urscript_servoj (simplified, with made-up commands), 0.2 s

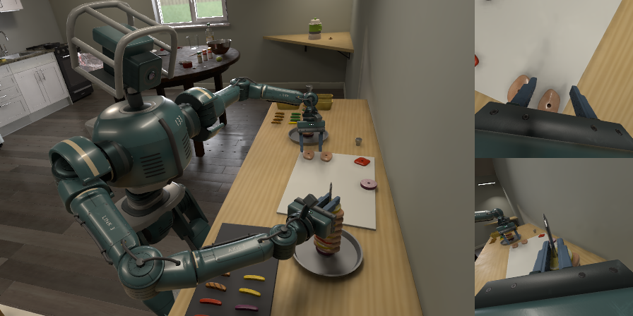R joints 69 13 -82 71 -14 23 -97, 547 169 191, 16 99 -2, 99 -16 -1, 14. L joints 99 106 -108 83 -70 78 -84, 292 597 73, 19 -31 -93, -85 -52 0, 66. Torso joints 377. Base. Camera 764 -464 704, -56 67 -50, 80 60 -9
right: servoj([1.2045, 0.2213, -1.4399, 1.2344, -0.2412, 0.4094, -1.6965])
right: rq_move(222)
left: servoj([1.7248, 1.8461, -1.8812, 1.4556, -1.2191, 1.3534, -1.4734])
left: rq_move(103)
set_torso([0.377])
set_base([0.000, 0.000, 0.0000])

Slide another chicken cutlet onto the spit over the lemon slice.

right: servoj([1.2057, 0.2212, -1.4451, 1.2317, -0.2422, 0.4103, -1.6932])
left: servoj([1.7391, 1.8342, -1.9515, 1.3229, -1.1919, 1.3659, -1.6556])
